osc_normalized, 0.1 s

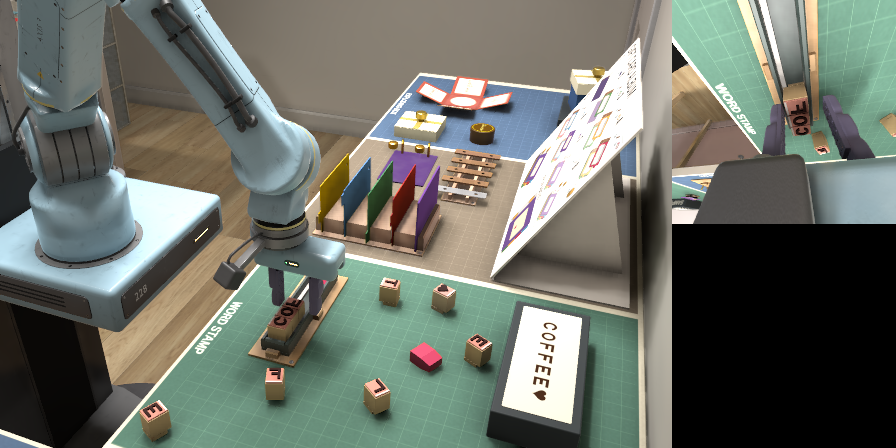R 458 -108 50, -1 0 -100, 100 0 -1, 39. Camera 761 -715 563, -31 80 -52, 93 36 0

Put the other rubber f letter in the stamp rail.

[0.011, -0.052, 0.039, -0.001, -0.001, -0.121, -0.09]
